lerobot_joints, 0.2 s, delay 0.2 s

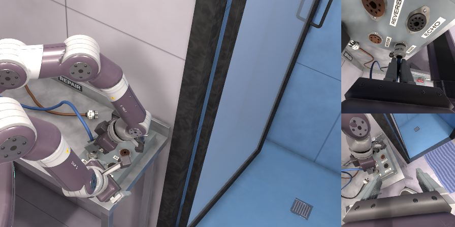R joints -23 -2 48 111 -51 -24 -132, 400 28 203, 41 51 -76, 54 -81 -25, 94. L joints -3 44 28 82 161 -64 -13, 360 239 103, -55 33 -77, -51 -86 0, 13. Torso joints 768. Camera 295 -694 1227, 21 66 -72, 97 -19 11
{"right_j1.pos": -22.8, "right_j2.pos": -1.5, "right_j3.pos": 48.5, "right_j4.pos": 111.4, "right_j5.pos": -50.6, "right_j6.pos": -23.6, "right_j7.pos": -131.6, "right_grip.pos": 100, "left_j1.pos": -3.2, "left_j2.pos": 43.5, "left_j3.pos": 28.2, "left_j4.pos": 82.0, "left_j5.pos": 160.9, "left_j6.pos": -64.0, "left_j7.pos": -12.9, "left_grip.pos": 14, "t1.pos": 767.6}

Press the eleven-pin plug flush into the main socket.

{"right_j1.pos": -22.8, "right_j2.pos": -1.6, "right_j3.pos": 48.9, "right_j4.pos": 111.3, "right_j5.pos": -50.2, "right_j6.pos": -23.7, "right_j7.pos": -132.0, "right_grip.pos": 100, "left_j1.pos": -3.2, "left_j2.pos": 43.6, "left_j3.pos": 28.2, "left_j4.pos": 82.0, "left_j5.pos": 160.9, "left_j6.pos": -64.0, "left_j7.pos": -12.9, "left_grip.pos": 0, "t1.pos": 768.6}
